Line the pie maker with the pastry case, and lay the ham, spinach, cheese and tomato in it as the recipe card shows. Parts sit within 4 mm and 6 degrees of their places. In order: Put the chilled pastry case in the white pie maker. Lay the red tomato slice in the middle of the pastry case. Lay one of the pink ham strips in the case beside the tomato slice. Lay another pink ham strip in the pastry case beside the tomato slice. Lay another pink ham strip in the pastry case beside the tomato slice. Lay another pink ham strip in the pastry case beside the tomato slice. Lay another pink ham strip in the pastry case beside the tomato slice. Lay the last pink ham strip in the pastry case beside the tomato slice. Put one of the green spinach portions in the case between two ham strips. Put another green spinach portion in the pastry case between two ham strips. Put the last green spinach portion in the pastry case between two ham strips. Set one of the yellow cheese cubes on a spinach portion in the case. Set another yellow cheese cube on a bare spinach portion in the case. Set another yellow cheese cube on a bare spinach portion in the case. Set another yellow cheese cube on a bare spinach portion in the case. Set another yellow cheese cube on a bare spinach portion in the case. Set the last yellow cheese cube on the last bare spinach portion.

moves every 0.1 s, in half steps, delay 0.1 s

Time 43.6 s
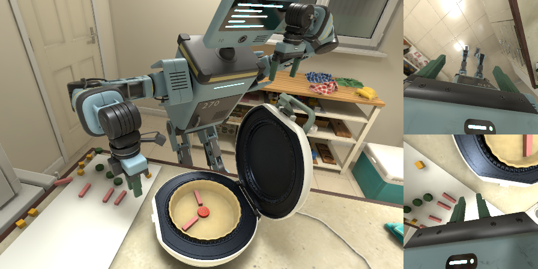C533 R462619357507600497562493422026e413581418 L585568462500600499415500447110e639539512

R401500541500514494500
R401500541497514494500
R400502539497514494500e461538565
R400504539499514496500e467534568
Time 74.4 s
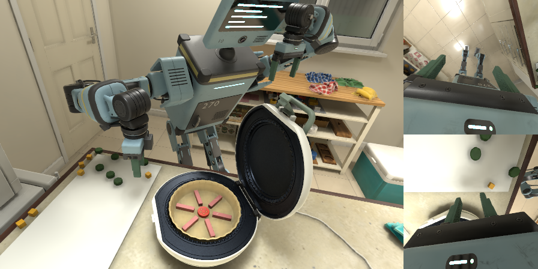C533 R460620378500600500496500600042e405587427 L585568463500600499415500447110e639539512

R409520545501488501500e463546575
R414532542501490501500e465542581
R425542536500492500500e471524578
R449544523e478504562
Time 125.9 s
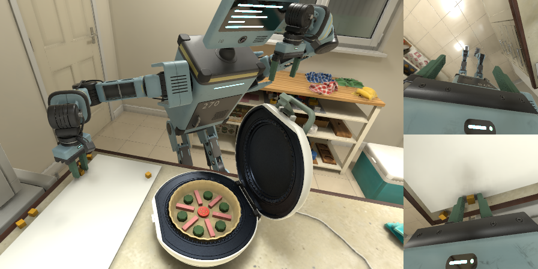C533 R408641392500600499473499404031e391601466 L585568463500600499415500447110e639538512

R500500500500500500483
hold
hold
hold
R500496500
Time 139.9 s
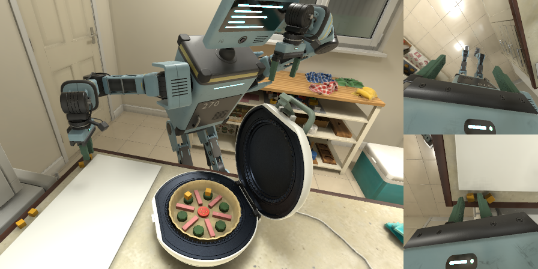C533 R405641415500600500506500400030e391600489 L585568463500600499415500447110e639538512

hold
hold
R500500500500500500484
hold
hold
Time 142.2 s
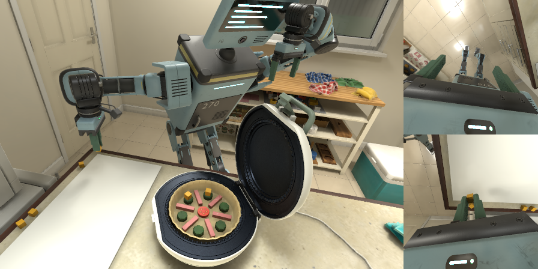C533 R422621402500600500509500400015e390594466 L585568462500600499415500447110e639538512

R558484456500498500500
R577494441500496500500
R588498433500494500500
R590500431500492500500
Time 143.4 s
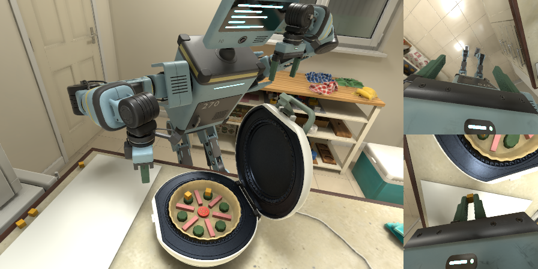C533 R472617364500600500523500403015e417581414 L585568462500600499415500447110e639538512

R587500434500492500500
R581500437499494499500
R566500450499496499500
R546500464
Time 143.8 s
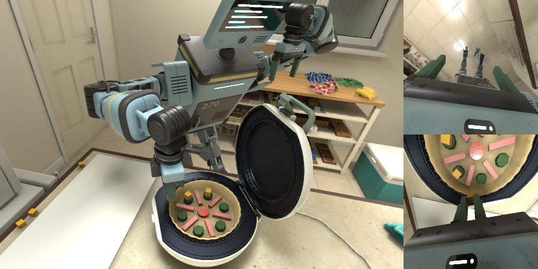C533 R491617350500600501529501404015e436575402 L585568462500600499415500447110e639538512

R522500480
hold
hold
hold
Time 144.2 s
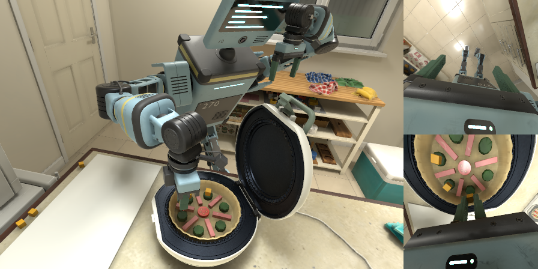C533 R497617345500600500530500404015e444574399 L585568462500600499415500447110e639538512

R500518500
R500536503500498500500
R499540501
R500530500
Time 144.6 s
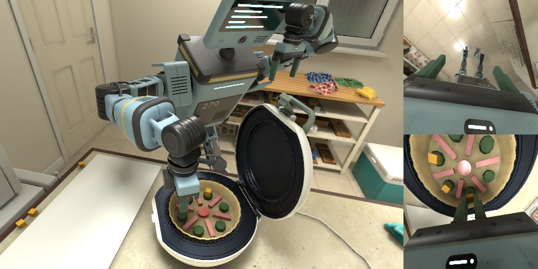C533 R497621345500600500530500405015e443575399 L585568463500600499415500447110e639538512

R500518500
R500510500
hold
hold
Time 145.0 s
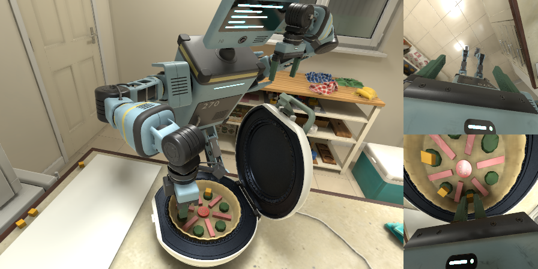C533 R497626345500600500530500405015e442576399 L585568463500600499415500447110e639538512

R500502500500500500511
hold
hold
hold
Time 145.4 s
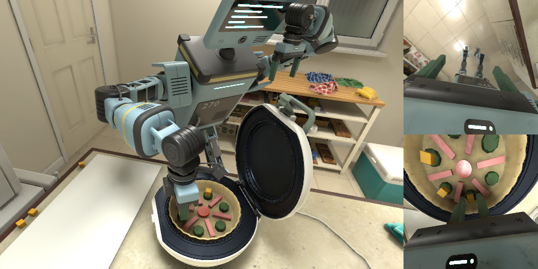C533 R497626345500600500530500405026e442576399 L585568463500600499415500447110e639538512

R500496500
R499480501
R493464501
R465466502500502500500
R429478504500504500500
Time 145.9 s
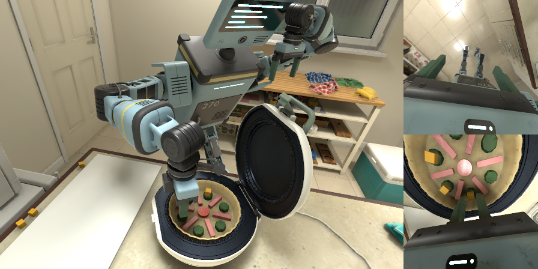C533 R497622345500600500531500405026e442575399 L585568462500600499415500447110e639538512

R404490507500508500500
R393496507500512500496e431516536
R387498507500516500500e433524537
R387500507500518500500
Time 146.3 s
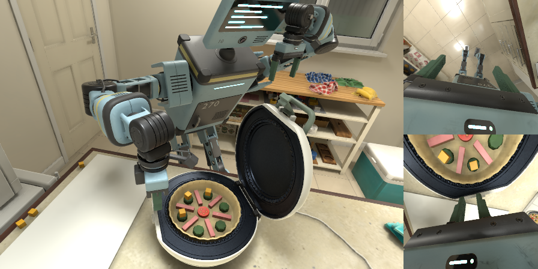C533 R478619346501600500525500403022e430576405 L585568463500600499415500447110e639539512

R387500507501518501500
R387502507501516501500
R387500507499516501500
R387500507499518501500
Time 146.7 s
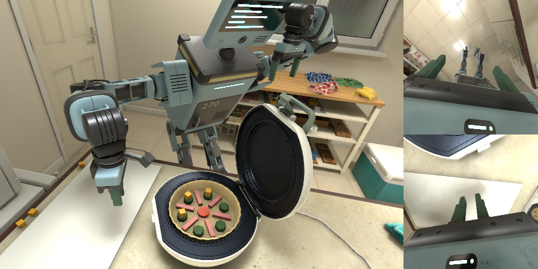C533 R453619348501600500512500401022e417580414 L585568463500600499415500447110e639538512

R388502508501518501500
R387504507501518501500
R387506507500518500500
R388512508500518500500
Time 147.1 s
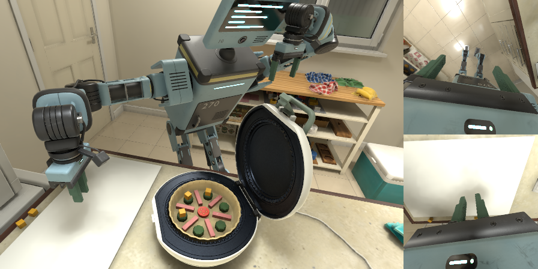C533 R429619349500600500499500400022e410583421 L585568463500600499415500447110e639538512

R390520507499516501500
R393528507499516501500
R402542505501514501500
R417556505501510501500
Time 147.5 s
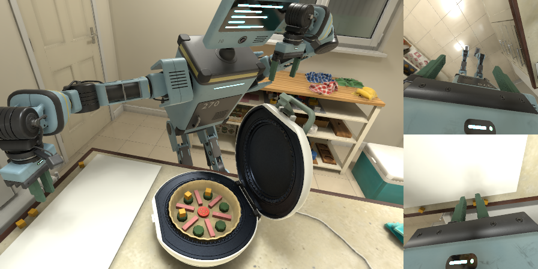C533 R405623351501600500486500401022e406586426 L585568463500600499415500447110e639538512

R448558502499506501500
R475550500
R492528500
hold
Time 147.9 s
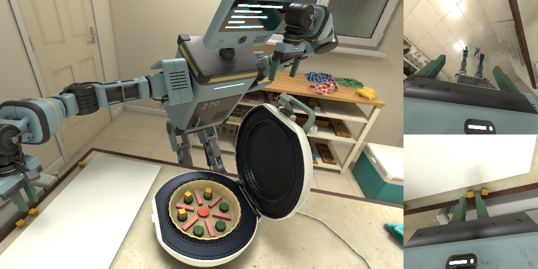C533 R393635351500600500481500402022e405588427 L585568463500600499415500447110e639538512

hold
hold
R501516501
R501530501
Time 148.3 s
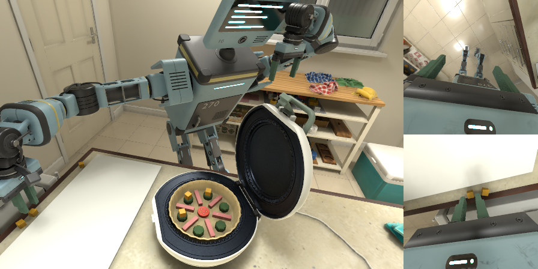C533 R392636352500600500481500402022e405588427 L585568463500600499415500447110e639538512

R501530501
R501522499
R501514499
R500508500
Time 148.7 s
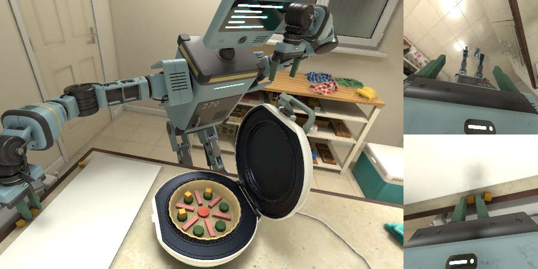C533 R393642352500600500481500402022e404589428 L585568463500600499415500447110e639538512

hold
hold
R500500500500500500492
hold
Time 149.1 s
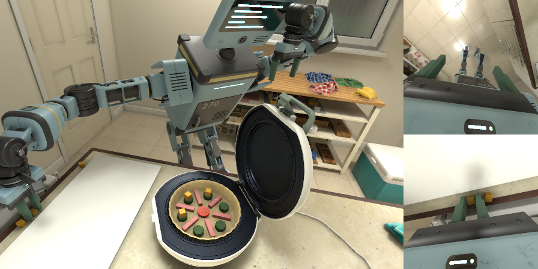C533 R393643352500600500481500402016e404589428 L585568463500600499415500447110e639538512

hold
hold
R500496500
R503474500
R510448498
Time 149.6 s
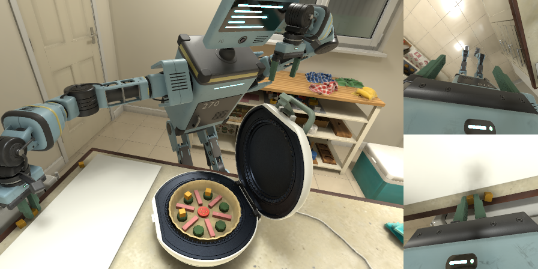C533 R393642352500600500481500402015e404589428 L585568462500600499415500447110e639538512

R531430494
R555424492
R578434489
R592450486
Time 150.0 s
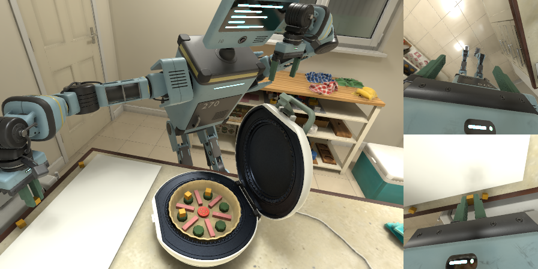C533 R401627351500600499481499402015e405587427 L585568463500600499415500447110e639538512

R602466485
R604476485501502499500
R606484483e525486469
R609488483e529488464
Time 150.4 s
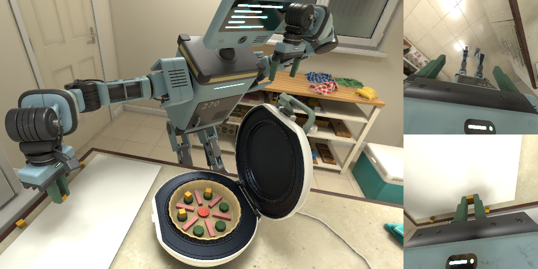C533 R423620347500600500480500402015e409583422 L585568463500600499415500447110e639538512

R609494483e534488466
R609496483
R607500485
R607498485
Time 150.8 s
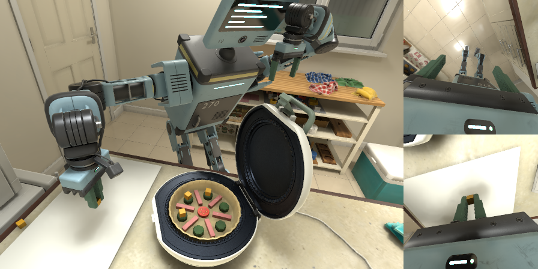C533 R446619344500600500480500402015e417580414 L585568463500600499415500447110e639538512

R609498483
R607500485500502500500
R607500485e565492460
R606500483e570490462
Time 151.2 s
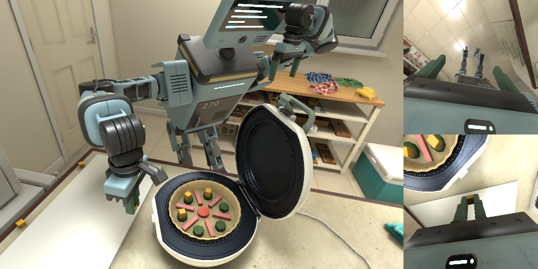C533 R470619340499600500479500402015e428576406 L585568463500600499415500447110e639538512

R606502483e575492464
R606500483e579492468
R604500485
R597502486
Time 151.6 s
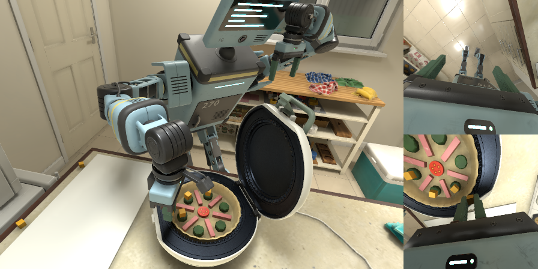C533 R493619337500600500479500402015e445574398 L585568463500600499415500447110e639538512

R579498488
R556498491
R528500497
R507500499
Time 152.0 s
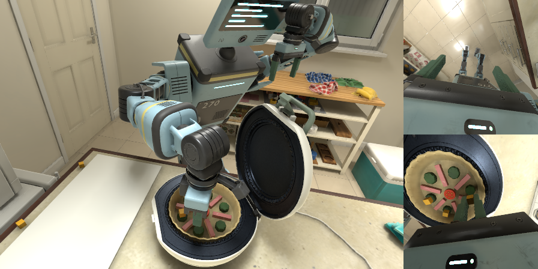C533 R508619335500600500479500402015e460572395 L585568463500600499415500447110e639538512

R499500499
hold
R500502500
R500518500500502500500
R497534500
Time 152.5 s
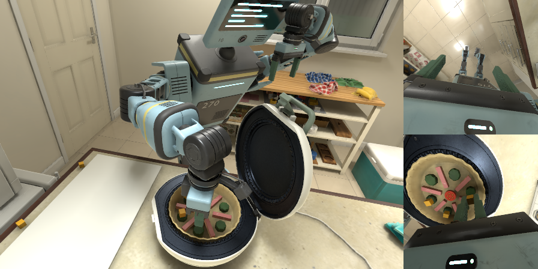C533 R509619335500600500479500402015e461572395 L585568463500600499415500447110e639538512

R497536500
R500528500
R500518500
R500510500
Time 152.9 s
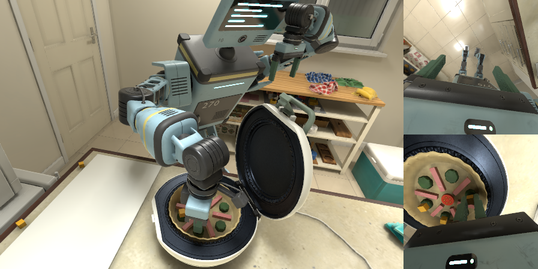C533 R508626335500600500478500402015e460575394 L585568462500600499415500447110e639538512

R500504500
R500502500
hold
hold
R500500500500500500511
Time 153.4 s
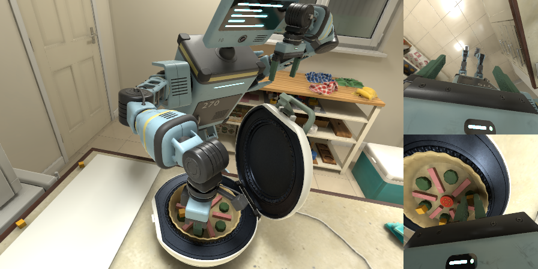C533 R508627335500600500478500402015e460575394 L585568463500600499415500447110e639538512

hold
hold
hold
R494488500
